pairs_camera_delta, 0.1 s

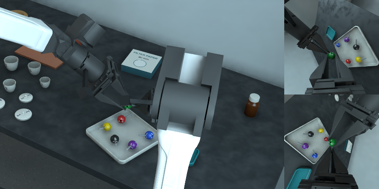R -10 28 1171, -42 9 91, 9 -99 14, 3. L -41 21 1159, 70 56 43, -70 66 28, 22. Camera 852, 8 -79 -61

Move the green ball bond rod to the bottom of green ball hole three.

R: position x=+15 y=+3 z=+8 rotation rx=-0.6 ry=+3.7 rz=-0.3 grip=-3 | L: position x=-5 y=+3 z=-1 rotation rx=-1.2 ry=-0.6 rz=+0.9 grip=-5
